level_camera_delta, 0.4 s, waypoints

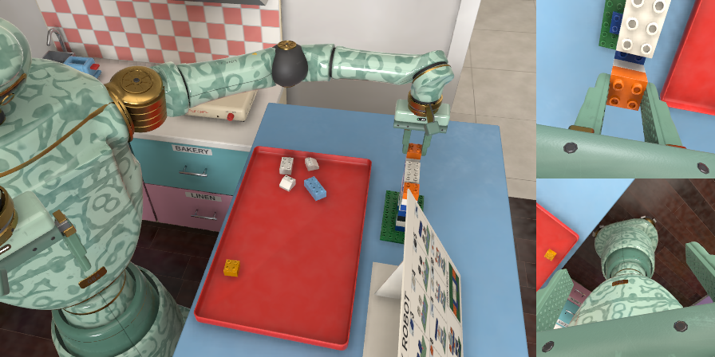R -306 491 296, 0 100 0, -75 0 -67, 110. L 292 785 816, 1 100 0, -97 1 25, 30. Base. Camera 964, -4 73 69, 100 6 0

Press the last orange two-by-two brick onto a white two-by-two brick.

R502500500500500500500 L501502500500500501490 B500500500
